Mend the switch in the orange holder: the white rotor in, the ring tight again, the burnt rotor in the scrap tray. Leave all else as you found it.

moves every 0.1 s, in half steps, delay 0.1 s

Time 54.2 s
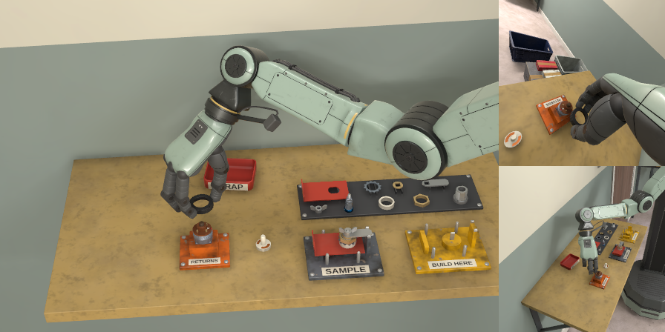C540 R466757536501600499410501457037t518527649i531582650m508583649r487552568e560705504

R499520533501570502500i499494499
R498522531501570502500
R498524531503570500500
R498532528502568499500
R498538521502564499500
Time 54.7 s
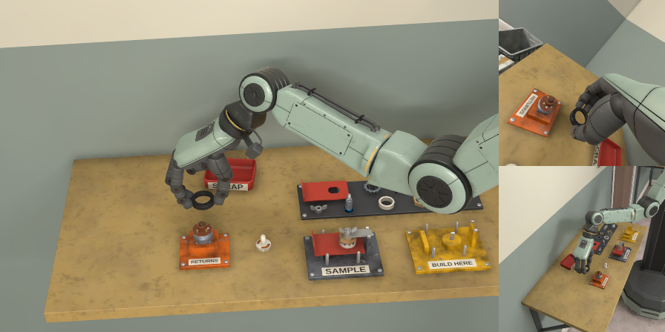C540 R466762544500600499401500515037t518527649i531583650m508583650r487552568e567713497

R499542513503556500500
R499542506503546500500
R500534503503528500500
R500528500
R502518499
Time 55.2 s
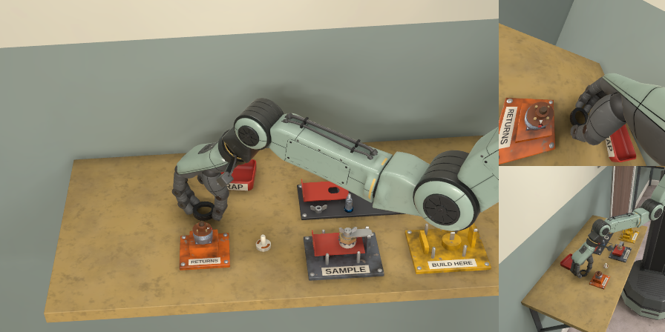C540 R465772547500600500415500553037t518527649i531583650m508583650r487552568e568717492

hold
hold
R500502500t501508499i499494499m500497499
Rt501503500i500498500m500499500
Rt500499500i500501500m500501500
hold
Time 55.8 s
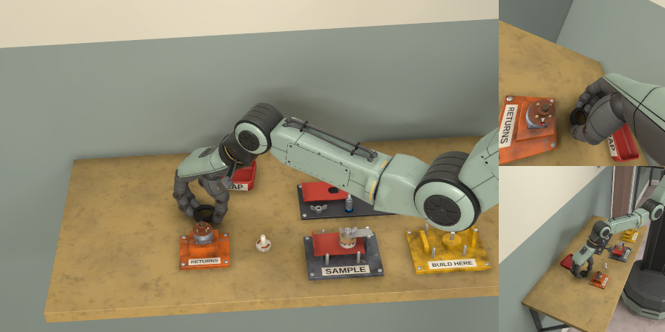C540 R465773547500600500415500553038t519526649i531583650m508584650r487552568e568717491

Rt500499500i500501500m500501500
R500500500t500499500i500501500m500501500
R500492500t500497500i500503500m500503500
R500480500t500493500i499509500m500507500r500499503
R500462500t501493500i499509500m500508500r500499506
